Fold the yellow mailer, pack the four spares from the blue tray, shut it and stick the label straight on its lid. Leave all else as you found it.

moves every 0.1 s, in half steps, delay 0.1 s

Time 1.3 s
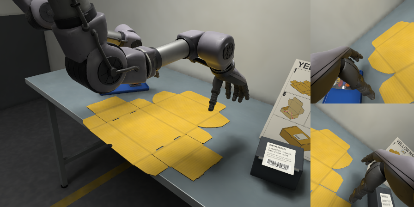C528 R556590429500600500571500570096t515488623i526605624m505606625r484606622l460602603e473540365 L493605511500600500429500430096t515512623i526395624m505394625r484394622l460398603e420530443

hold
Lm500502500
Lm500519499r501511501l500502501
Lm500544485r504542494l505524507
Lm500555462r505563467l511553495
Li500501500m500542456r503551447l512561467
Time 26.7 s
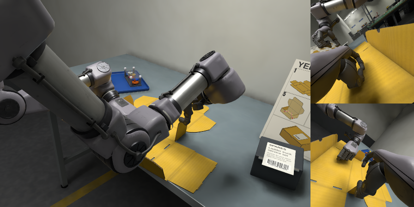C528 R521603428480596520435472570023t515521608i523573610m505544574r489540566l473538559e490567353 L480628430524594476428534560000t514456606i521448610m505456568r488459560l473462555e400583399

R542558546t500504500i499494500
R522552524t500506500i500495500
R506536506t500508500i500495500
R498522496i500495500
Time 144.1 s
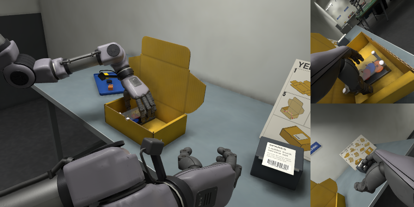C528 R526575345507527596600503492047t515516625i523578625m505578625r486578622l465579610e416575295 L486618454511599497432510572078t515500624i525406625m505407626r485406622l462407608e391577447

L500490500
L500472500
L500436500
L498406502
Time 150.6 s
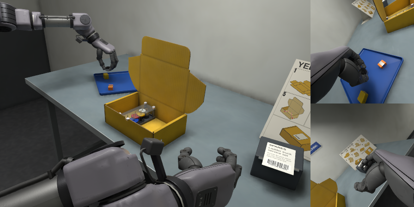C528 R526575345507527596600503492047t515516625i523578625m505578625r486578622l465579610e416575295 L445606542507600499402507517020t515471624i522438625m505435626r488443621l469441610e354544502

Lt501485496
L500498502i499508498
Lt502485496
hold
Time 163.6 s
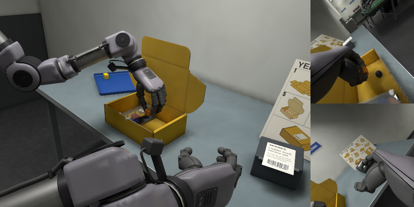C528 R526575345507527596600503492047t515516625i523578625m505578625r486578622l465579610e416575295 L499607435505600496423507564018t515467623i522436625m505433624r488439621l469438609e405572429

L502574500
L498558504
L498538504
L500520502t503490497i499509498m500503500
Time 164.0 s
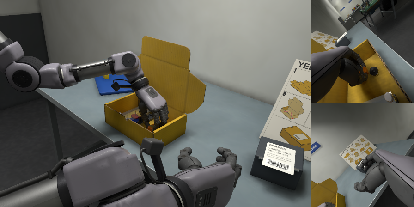C528 R526575345507527596600503492047t515516625i523578625m505578625r486578622l465579610e416575295 L500621434505600496423507564018t515467623i522436625m505433624r488439621l469438609e405572430

L500510500t502492498i499507498m500502500
L500504502t501497500i500502500m500501500
L500502502t499500500i500499500m500499500
Lt499500500r500499500l500499500
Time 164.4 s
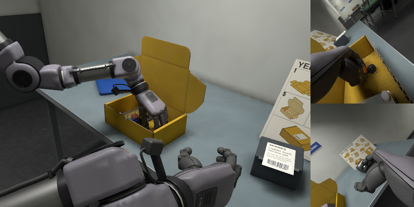C528 R526575345507527596600503492047t515516625i523578625m505578625r486578622l465579610e416575295 L500623434506600496423507564019t515469624i522435625m505434625r488439621l469438609e404572430

Lt500500499i500499499m500498499r500498500l500498500
Lt500501499i500499499
Lt500503500i500497500m500497500r500496500l499496500
Lt500504500i500496500m500496500r500496500l499496500
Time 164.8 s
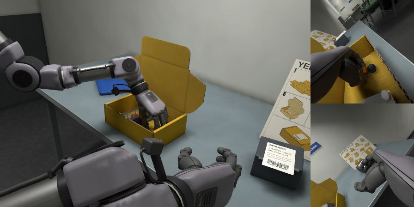C528 R526575345507527596600503492047t515516625i523578625m505578625r486578622l465579610e416575295 L500623434506600496423507563022t515470623i522433624m505432624r488437621l468437609e404572430

Lt500506501m500497501r500495500l499495500
Lt500505501i500497501r499493500l499493500
Lt500505501
hold
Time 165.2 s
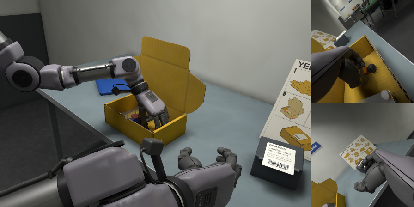C528 R526575345507527596600503492047t515516625i523578625m505578625r486578622l465579610e416575295 L500623434506600496423507563032t515476624i523429625m505428625r487430621l467429609e404572430

hold
L500488500
L500472500
L500438500
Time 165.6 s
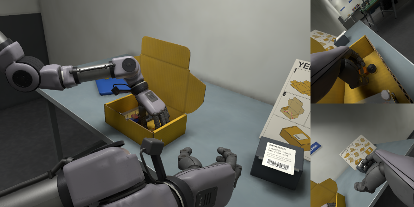C528 R526575345507527596600503492047t515516625i523578625m505578625r486578622l465579610e416575295 L500621434506600496423507563034t515478624i523428626m505428625r487428621l467427609e404573430

L496408502
L480404514i500499500
L460424532498498502500
L436456560498490502500
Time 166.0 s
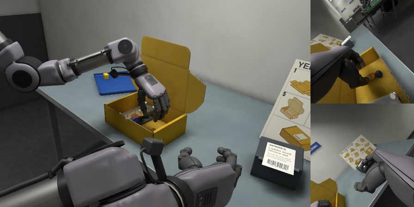C528 R526575345507527596600503492047t515516625i523578625m505578625r486578622l465579610e416575295 L498603436506600496423507563035t515478624i523428626m505428625r487428621l467427609e402574432

L422484584500482500500t500502500i500499500m500499500r500499500l500499500
L418498596500474500500t500503500i500498500m500497500r500497500l499497500
L420500600498468500500
L422500602498464500500
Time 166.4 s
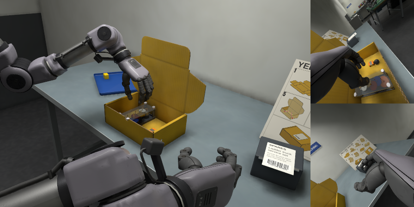C528 R526575345507527596600503492047t515516625i523578625m505578625r486578622l465579610e416575295 L481599454507600497414508550038t515480624i523426626m505426625r487426621l466426609e384580448

L424500604500462500500
L424500606500462500500
L426500604500462500500
L428500606500462500500
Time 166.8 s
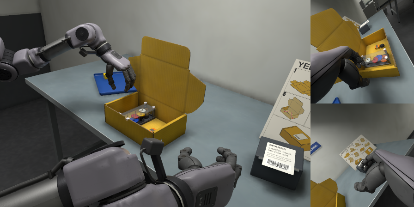C528 R526575345507527596600503492047t515516625i523578625m505578625r486578622l465579610e416575295 L465599477508600498403508524040t515481624i523426626m505425625r487425621l466424609e360575471

L432502608498464498500
L438502610500466498500
L444504614500468500500
L450506618500468502500
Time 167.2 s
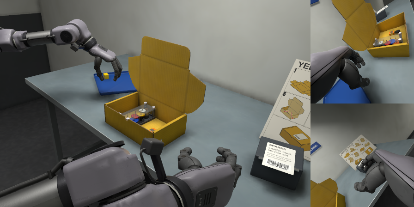C528 R526575345507527596600503492047t515516625i523578625m505578625r486578622l465579610e416575295 L451600501509600500400509498040t515481624i523426626m505425625r487425621l466424609e340553494

L456508618500468502500
L462510622500468500500
L466512624500470500500
L470514624502470500500
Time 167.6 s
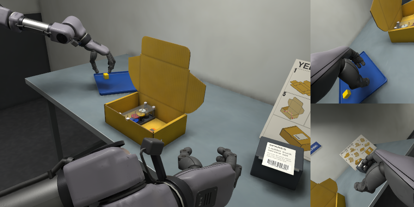C528 R526575345507527596600503492047t515516625i523578625m505578625r486578622l465579610e416575295 L442602527508600501404508475040t515481624i523426626m505425625r487425621l466424609e337535504

L474516622502470502500
L476518626500472502500
L482516616500474502500
L490510570502484502500
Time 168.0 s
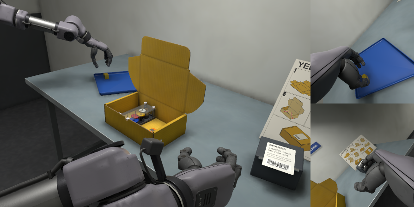C528 R526575345507527596600503492047t515516625i523578625m505578625r486578622l465579610e416575295 L436605554507600502411507455040t515481624i523426626m505425625r487425621l466424609e343540503

L498506522
hold
hold
hold
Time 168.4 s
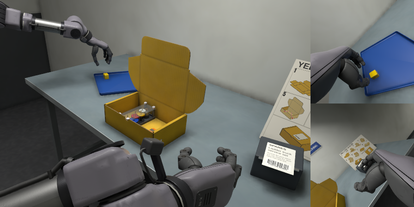C528 R526575345507527596600503492047t515516625i523578625m505578625r486578622l465579610e416575295 L435606560506600503413507451040t515481624i523426626m505425625r487425621l466424609e344542502

hold
hold
L500500498
hold
L500500498
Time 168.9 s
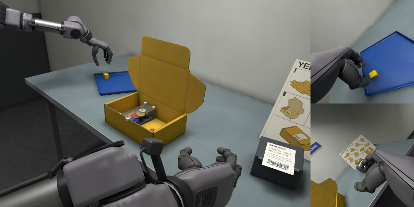C528 R526575345507527596600503492047t515516625i523578625m505578625r486578622l465579610e416575295 L435606559506600504413507451040t515481624i523426626m505425625r487425621l466424609e344542502

hold
hold
L512528496
L524556492
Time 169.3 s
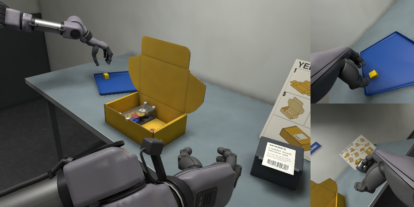C528 R526575345507527596600503492047t515516625i523578625m505578625r486578622l465579610e416575295 L436608559506600504413507451040t515481624i523426626m505425625r487425621l466424609e346545501

L522566488
L508560494t500498500i500503499m500501500r500501500l500502500
L498546502t500495500i500505499m500505500r500505500l501505500
L498534502i499505500
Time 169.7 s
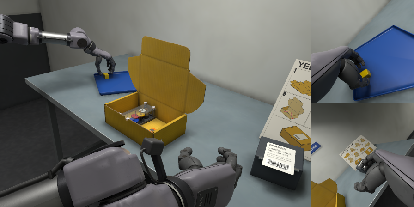C528 R526575345507527596600503492047t515516625i523578625m505578625r486578622l465579610e416575295 L438620558506600503413507451037t515479624i523428625m505427625r487426621l466426609e353555494

L502518500t500496500m500505500r500504500l501504500
L500510500t501497500i500501500m500501500r500503500
Lt501492498i500503499m500502499
Lt500501500i500501500m500499500
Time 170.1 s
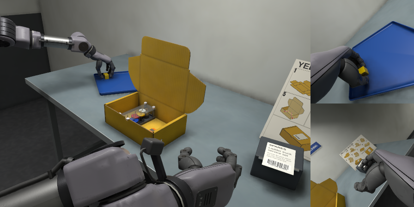C528 R526575345507527596600503492047t515516625i523578625m505578625r486578622l465579610e416575295 L439623558506600504413507451027t515474624i522432625m505431625r487431621l467430609e355557493

Lt500497500i500503500m500501500r500504500l501504500
Lt500503501i500499501m500500501r500501500l500501500
Lt500498500i500503500m500504500r500503500l501504500
Lt500497500i500505500m500505500r500504500l501505500
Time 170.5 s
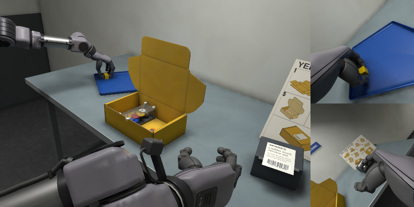C528 R526575345507527596600503492047t515516625i523578625m505578625r486578622l465579610e416575295 L439623558506600504413507451025t515473624i522433626m505432625r487433621l468432609e355557493

Lm500505500
Lt500497500i500505500m500505500r500504500l501505500
Lt500501500i500500499m500505500r500504500l501505500
Lt500497499i500502499m500500499r500505500
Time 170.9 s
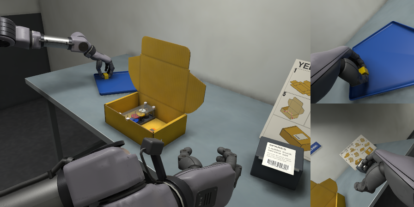C528 R526575345507527596600503492047t515516625i523578625m505578625r486578622l465579610e416575295 L439623558506600504413507451020t515472624i522437626m505437626r488439621l469439609e355557493

Lt501490497i500505498m500501499
Lt501483495i499508498
L500498500m500504499
L502488500
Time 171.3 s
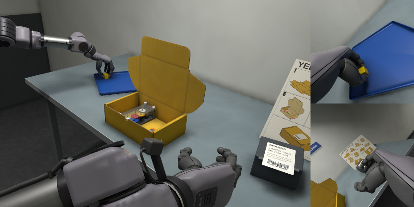C528 R526575345507527596600503492047t515516625i523578625m505578625r486578622l465579610e416575295 L439623558506600504413507451017t514469623i522437625m505436626r488442621l470441609e355557493

L500474500t502487497i499509498m500506498
L500454500
L500438502i499509497
L500432502
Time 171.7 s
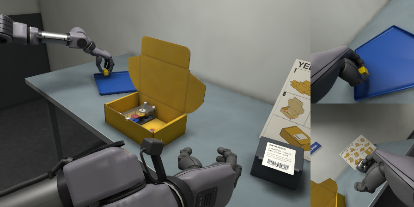C528 R526575345507527596600503492047t515516625i523578625m505578625r486578622l465579610e416575295 L439614558506600504413507451017t515469624i522438626m505436625r488442621l470441609e350552497

L500434500
L500460500
L500486500
hold
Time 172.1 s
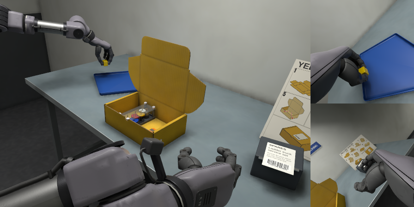C528 R526575345507527596600503492047t515516625i523578625m505578625r486578622l465579610e416575295 L439605558506600504413507451017t514470624i522438625m505436625r488442621l470441609e347545501

hold
hold
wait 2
L498500502
L498500502
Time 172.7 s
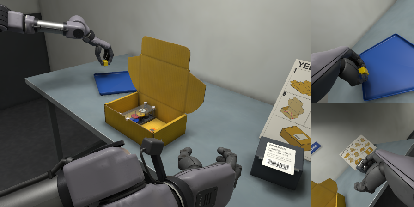C528 R526575345507527596600503492047t515516625i523578625m505578625r486578622l465579610e416575295 L439605558506600504413507451017t514470624i522438625m505436625r488442621l470441609e347545501

hold
Lt503486496m500504498
hold
L498496472500502500500
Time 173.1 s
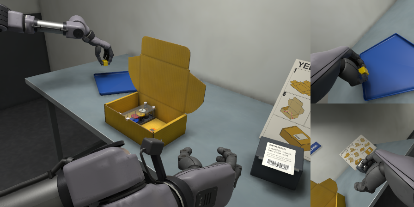C528 R526575345507527596600503492047t515516625i523578625m505578625r486578622l465579610e416575295 L438605558506600504413507451017t515470624i522438625m505436625r488442621l470441609e347545501

L494490420500504500500
L492488378500506498500
L494488362498510498500
L500488360498514498500
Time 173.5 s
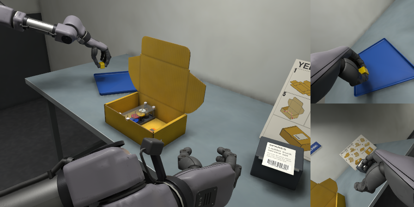C528 R526575345507527596600503492047t515516625i523578625m505578625r486578622l465579610e416575295 L437603536507600504411508455017t515470624i522438625m505437625r488442621l470442609e335534504

L506486366498514498500
L512488366498518500500
L520490370500520500500
L536490374500524498500
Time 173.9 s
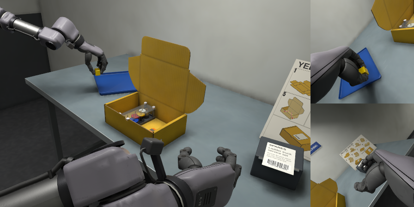C528 R526575345507527596600503492047t515516625i523578625m505578625r486578622l465579610e416575295 L439600508508600503406508466017t515470624i522438625m505437625r488442621l470442609e331543498

L554492376500528498500
L570494388500532500500
L586496398498536502500
L596500410500542502500
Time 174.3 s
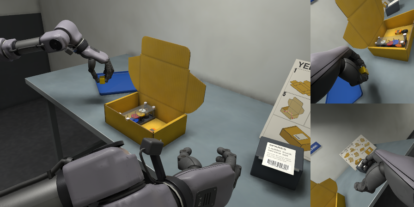C528 R526575345507527596600503492047t515516625i523578625m505578625r486578622l465579610e416575295 L453599483508600501401508489017t515470624i522438625m505437625r488442621l470442609e348575470

L602500414500550500500
L604500414500558500500
L606500414500562502500
L606500418500562500500
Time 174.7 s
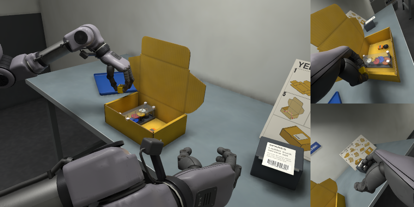C528 R526575345507527596600503492047t515516625i523578625m505578625r486578622l465579610e416575295 L476599464507600498405507529017t515470624i522438625m505437625r488442621l470442609e378581451

L604500420500560500500
L600504420500552500500
L592510428500536500500
L576532440502520500500
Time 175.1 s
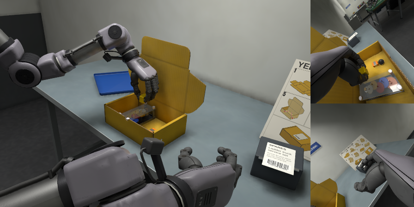C528 R526575345507527596600503492047t515516625i523578625m505578625r486578622l465579610e416575295 L497600447505600495422507562017t515470624i522438625m505437625r488442621l470442609e404572440

L552558462502508500500
L524578482
L506584496500498498500
L500570502
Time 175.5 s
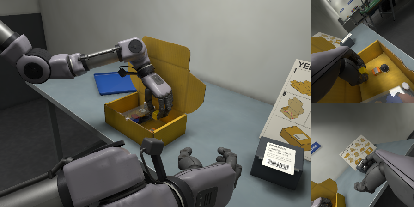C528 R526575345507527596600503492047t515516625i523578625m505578625r486578622l465579610e416575295 L504614441505600495425507565017t515470624i522438625m505437625r488442621l470442609e410568436

L498554504
L500530504
L498516502
L498506502t501493498i500505498m500502499
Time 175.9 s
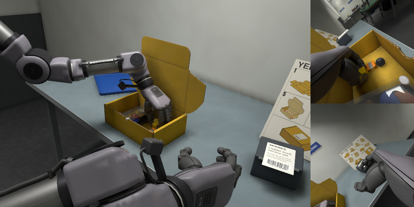C528 R526575345507527596600503492047t515516625i523578625m505578625r486578622l465579610e416575295 L504622441505600495424507565017t515470624i522438625m505437625r488442621l470442609e410568436

Lt500499500i500501500m500501500
Lt500501500i500499500m500499500r500499500l500499500
L500500500
Lt500501500i500499500m500499500r500498500l500498500
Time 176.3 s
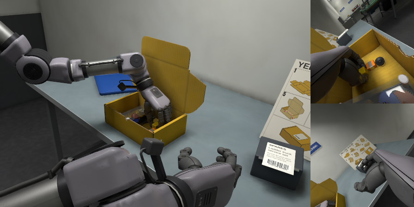C528 R526575345507527596600503492047t515516625i523578625m505578625r486578622l465579610e416575295 L504623442505600495424507565021t515472624i522436625m505435625r488442621l469441609e410568436

Li500499500m500498500r500498500l500498500
Lt500505500i500495500m500495500r499494500l499495500
Lt500506500i501493500m500493500r499490500l498492500
Lm500495500r499490500l498492500
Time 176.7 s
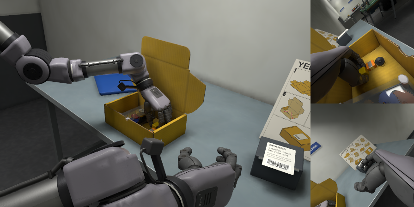C528 R526575345507527596600503492047t515516625i523578625m505578625r486578622l465579610e416575295 L504623441505600495424507565029t515475624i522432625m505431625r488436621l468436609e409568436

Li500496500r499492500l498491500
hold
hold
Ll500499500
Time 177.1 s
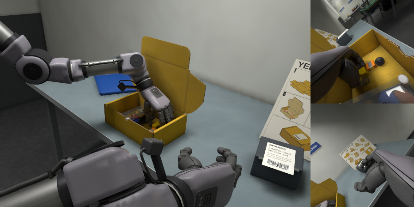C528 R526575345507527596600503492047t515516625i523578625m505578625r486578622l465579610e416575295 L504623441505600495424507565035t515478624i523428625m505428625r487428621l466427609e409568436

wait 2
L500488500
L500472500
L500440500
L498412504
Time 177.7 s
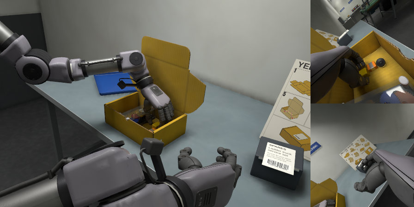C528 R526575345507527596600503492047t515516625i523578625m505578625r486578622l465579610e416575295 L504618441505600495424507565035t515478624i523428625m505428625r487428621l466427609e409569436

L480404516
L458420532
L432448546498496500500
L418472554498492498500
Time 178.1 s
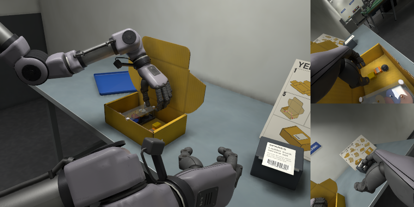C528 R526575345507527596600503492047t515516625i523578625m505578625r486578622l465579610e416575295 L498600446506600496424507564035t515478624i523428625m505428625r487428621l466427609e403572441

L408484558496490496500
L404490556494488496500
L402494556494484496500
L404496552494484494500
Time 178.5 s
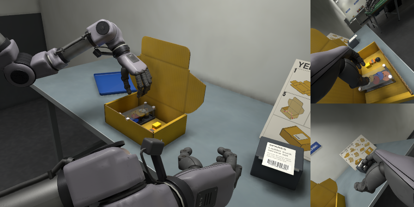C528 R526575345507527596600503492047t515516625i523578625m505578625r486578622l465579610e416575295 L479596458510599494419512557035t515478624i523428625m505428625r487428621l466427609e380578456

L404498552494484494500
Rt500503500i500498500m500499500r500498500 L410498548492484494500t500498500i500501500m500502500r500501500l500501500
R500502504t500506500i500495500m500495500r500495500l501496500 L454492524482484500500m500501500r500503500l501503500
R502500504l501493500 L500486500468480504500t501493499i500503500m500502500
